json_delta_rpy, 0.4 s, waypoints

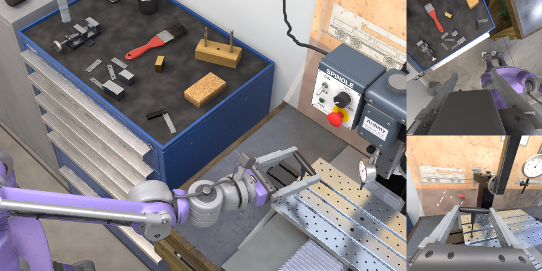R 599 -195 209, 98 14 -14, 15 -99 -1, 71. L 226 288 378, 0 0 -100, 0 -100 0, 80. Camera 157 -798 1182, 22 60 -77, 94 -35 -1

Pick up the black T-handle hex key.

{"right": {"position": {"x": -0.5, "y": -1.9, "z": 0.0}, "rotation": {"roll": -0.5, "pitch": 0.4, "yaw": 16.7}, "grip": 0.76}, "left": {"position": {"x": 0.5, "y": 0.0, "z": -0.2}}}
